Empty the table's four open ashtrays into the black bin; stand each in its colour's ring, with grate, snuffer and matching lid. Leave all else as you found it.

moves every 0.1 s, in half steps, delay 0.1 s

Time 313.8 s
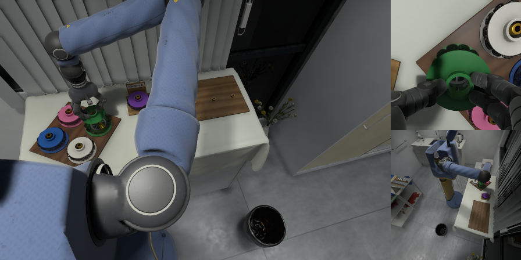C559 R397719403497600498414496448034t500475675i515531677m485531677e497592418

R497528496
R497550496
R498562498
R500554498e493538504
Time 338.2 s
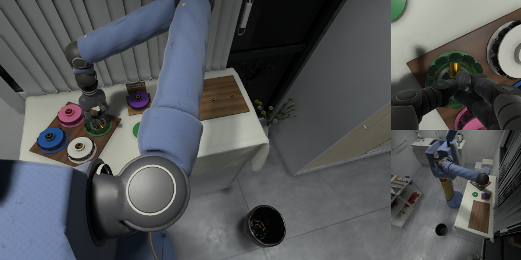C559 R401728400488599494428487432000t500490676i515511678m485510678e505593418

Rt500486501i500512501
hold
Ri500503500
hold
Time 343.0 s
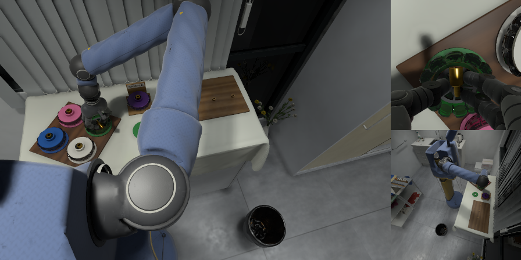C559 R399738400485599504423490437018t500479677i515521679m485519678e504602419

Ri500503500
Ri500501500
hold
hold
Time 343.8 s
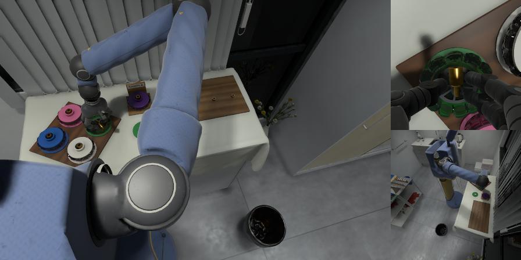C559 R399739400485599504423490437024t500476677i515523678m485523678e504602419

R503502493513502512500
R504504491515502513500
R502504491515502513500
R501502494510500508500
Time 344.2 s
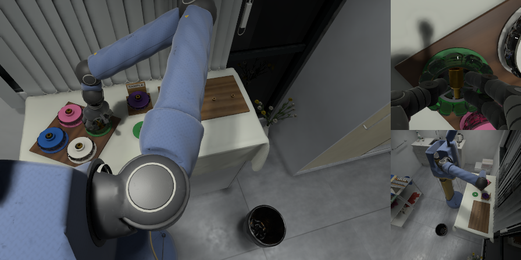C559 R399739399476596513423490437024t500476677i515523678m485523678e510605418

R499500496
hold
hold
R498498498t500499499
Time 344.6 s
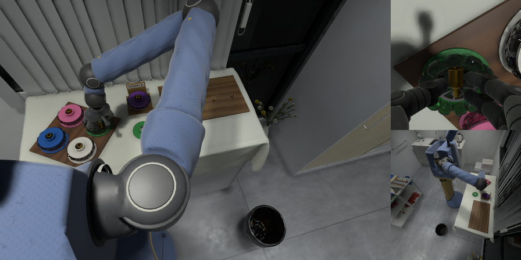C559 R399740399475596515424490436024t500476677i515523678m485523678e511606418

Rt500504499i500498500m500496499
Rt500506500i500496501m500494500
Rt500505500i500496500
Rt500504500i500495500m500495500
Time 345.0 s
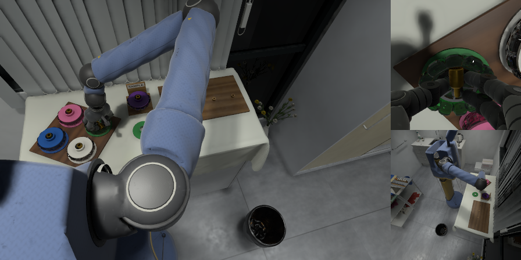C559 R399740399475596515424490436017t500480677i515521679m485519678e511606418

Rt500501499i500498499m500499499
Rt500504498i500496498m500497498
Rt500507497i500495498m500496498
hold
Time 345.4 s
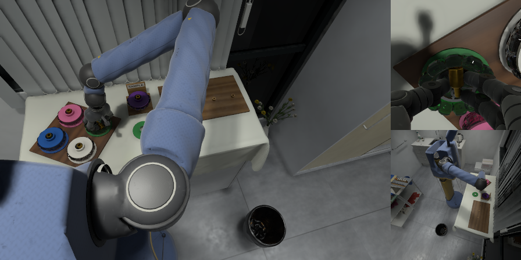C559 R399740399475596514424490436015t500481676i515520678m485518678e511606418

hold
Rm500496499
Ri500494498
hold
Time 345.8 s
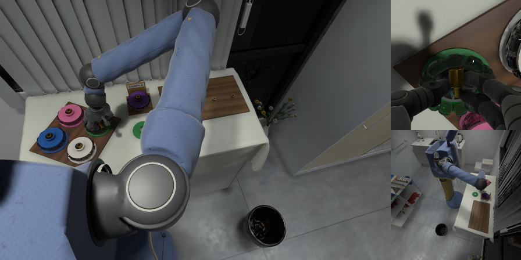C559 R399740399475596515424490436015t500481676i515520678m485518678e511606418

hold
R500496498
R500492498
R498488498
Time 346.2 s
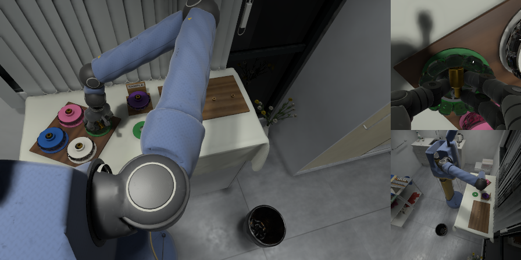C559 R400739399475596515424490436015t500481676i515520678m485517678e511606418

R497486496
R497482496
R497478496e506486499
R497474496e504478497
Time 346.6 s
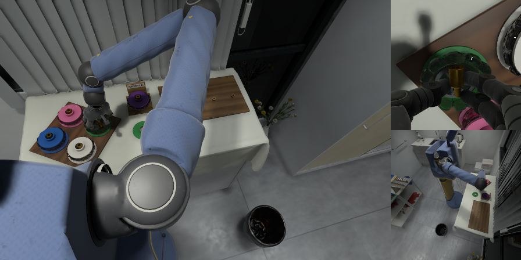C559 R399736399475596515424490436015t500481676i515520678m485517678e511603418

R499470496
R500470498
R498464500
R499480496
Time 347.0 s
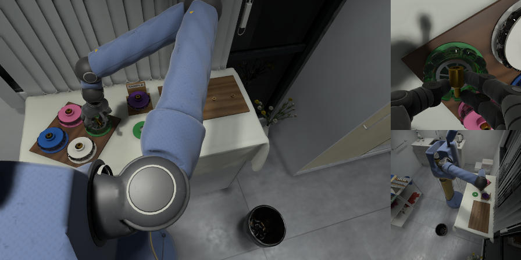C559 R399730399475596515424490436015t500481676i515520678m485517678e512598417

R498490498
R498496498
hold
hold
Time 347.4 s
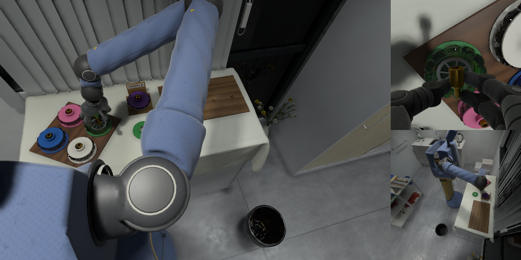C559 R399729399475596514424490436015t500481676i515520678m485517678e512597417

R508498490500500498500
R520500480497502495500
R540500464494502489500
R555502448491502484500e496482499
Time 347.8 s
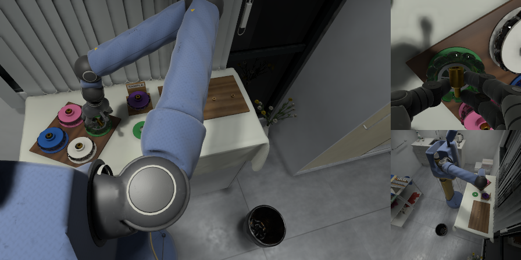C559 R404730396479597513423491437015t500481676i515520678m485517678e512597417

R567502438488504480500
R571504435487504478500
R575510434485504476500
R569518439487504478500e492504502
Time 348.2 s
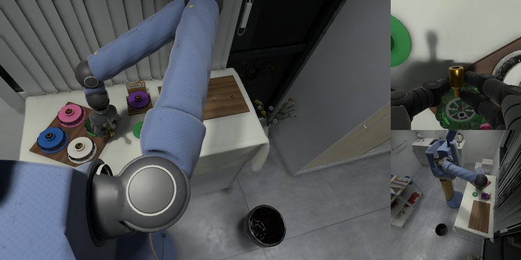C559 R419731382493600504420497440015t500481676i515520678m485517678e511594417

R548532456491502484500e495516505
R527546474494500491500e495532505
R510556488497500495500
R503558493
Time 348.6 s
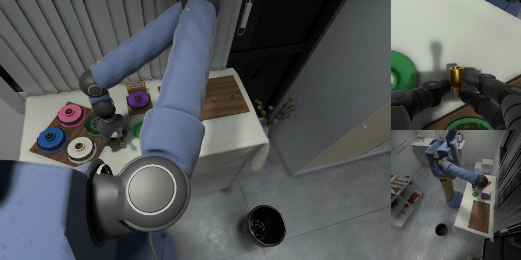C559 R427740376500600499420500441015t500481676i515520678m485517678e509600418

R499544496
R498526498
R498510498
hold
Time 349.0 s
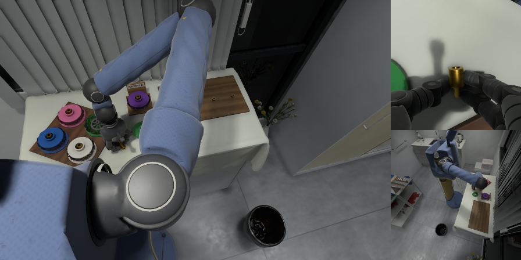C559 R427748376501600499420500441015t500481676i515520678m485517678e508606418

hold
hold
hold
R498502498
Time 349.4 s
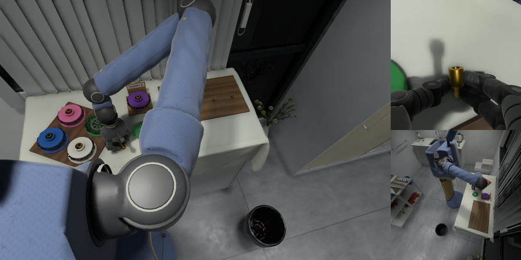C559 R427748376501600499420500441015t500481676i515520678m485517678e508606418

R497504496
hold
R500502498
R500502498
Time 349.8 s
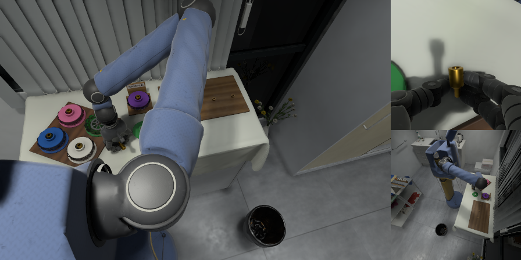C559 R427748376501600499420500441014t500481676i515519678m485517677e508606418

hold
Ri500495499
Rt500504498i500497499m500498499
R500498498t500498500i500501500m500503500
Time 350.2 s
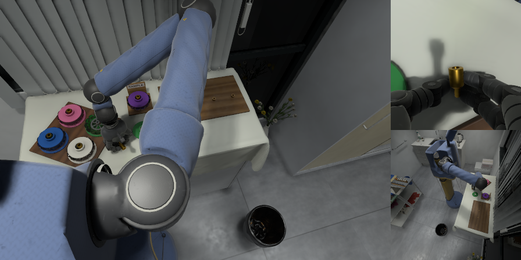C559 R427748376501600499420500441015t500481676i515519678m485517677e508606418

Rt500493500i500505500m500508500
R497498496t500492501i500506501m500508501
Rt500493501i500506501
Rt500494501i500506501
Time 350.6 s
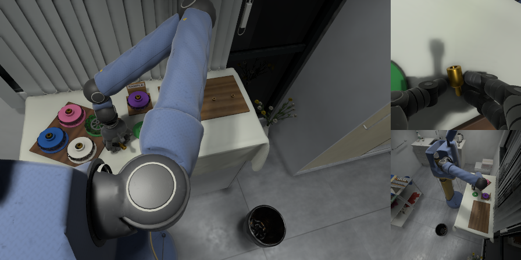C559 R427748376501600499420500441026t500475676i515523678m485524678e508606418

hold
hold
Ri500503500
hold
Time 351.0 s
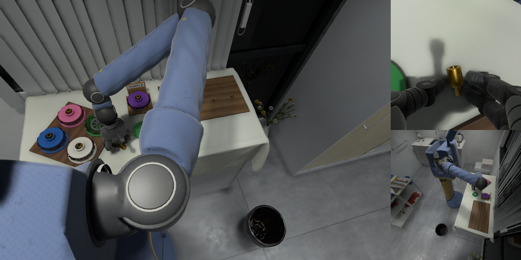C559 R427748376501600499420500440032t500471677i515526678m485525678e508606418

R501498496500496500500t500501500
R506496491503482504500
R512494487507470505500t500504499i500498500m500498499e524496495
R515494485507468507500t500506498i500495499m500495499e526494495
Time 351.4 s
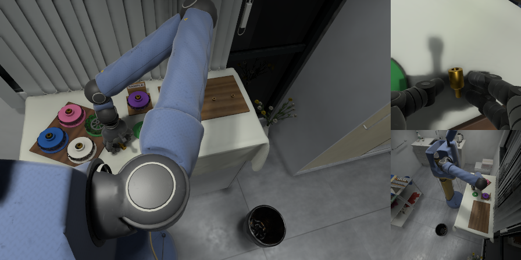C559 R428747375499600501427500432032t500472677i515528678m485525678e510606418

R513498485505474505500t500501500i500498500m500501500
R506498491502486502500
R503506493
R498500498
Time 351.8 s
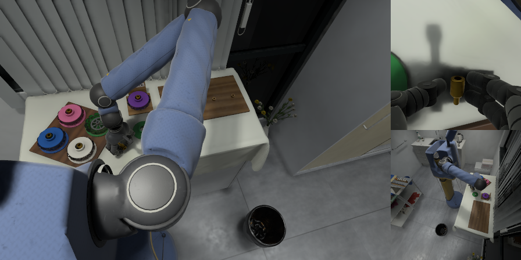C559 R430748373496600503436500423029t500474677i515525678m485525678e512606418

hold
hold
Ri500500501
hold
